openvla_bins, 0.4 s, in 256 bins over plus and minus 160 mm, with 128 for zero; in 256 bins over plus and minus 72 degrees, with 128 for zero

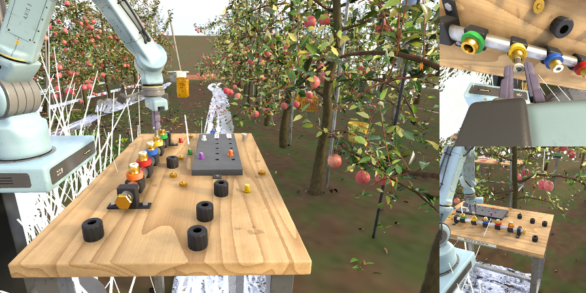R -202 -70 873, 0 95 30, 47 26 -84, 18. Camera 1155, 0 -95 -30

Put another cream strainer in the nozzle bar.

128 135 130 128 128 128 30
